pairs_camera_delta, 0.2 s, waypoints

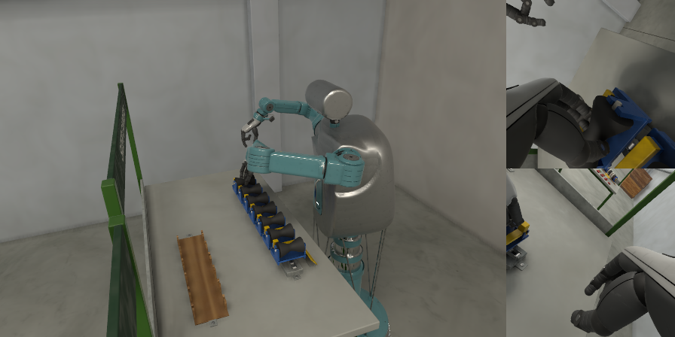R -17 -127 1860, 5 91 42, -97 14 -19, 15, tips 15 26 124, 15 68 126, 6 43 74. L -38 59 1690, -23 92 32, 29 38 -88, 23, tips 15 -27 124, 21 -64 125, 4 -66 125. Base. Camera 849, -5 -91 -42

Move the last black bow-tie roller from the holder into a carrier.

R: position x=+0 y=+0 z=+0 grip=+1 thumb thumb_x=+0 thumb_y=-1 thumb_z=+0 index index_x=+0 index_y=+0 index_z=+0 middle middle_x=+0 middle_y=+0 middle_z=-1 | L: position x=+0 y=+3 z=+1 rotation rx=+0.0 ry=+0.0 rz=+0.1 grip=-15 thumb thumb_x=+0 thumb_y=-16 thumb_z=-4 index index_x=+0 index_y=+8 index_z=-3 middle middle_x=-1 middle_y=+7 middle_z=-2 | base forward=+0 left=+0 turn_left=+0.0
